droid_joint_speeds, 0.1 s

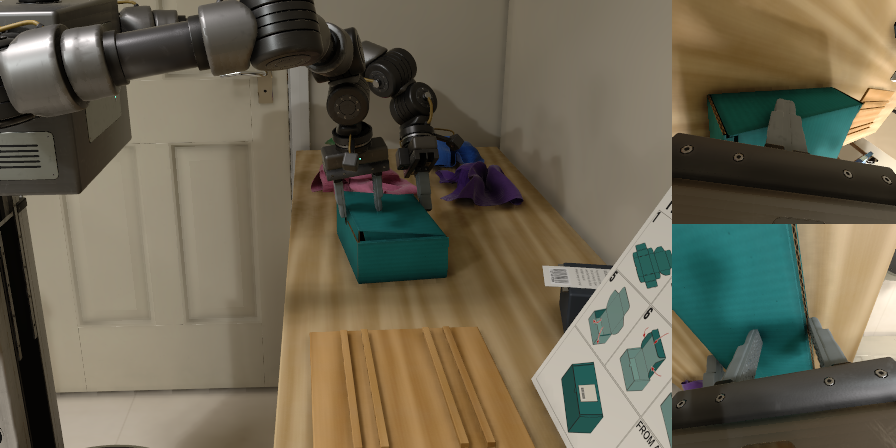R joints 101 0 -111 82 -59 9 77, 565 29 98, 11 19 -98, -99 -11 -13, 55. L joints 93 16 -118 55 -36 38 -27, 696 108 72, 6 -57 -82, 9 -82 57, 0. Torso joints 691. Base. Camera 483 -1281 538, 3 94 -34, 100 -3 -1

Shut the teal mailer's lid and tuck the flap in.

[-0.08, -0.07, -0.05, -0.29, -0.03, 0.27, -0.16, 0.50, 0.00, -0.01, 0.00, -0.01, 0.00, 0.00, 0.00, 1.00, 0.000, 0.000, 0.000, 0.00]
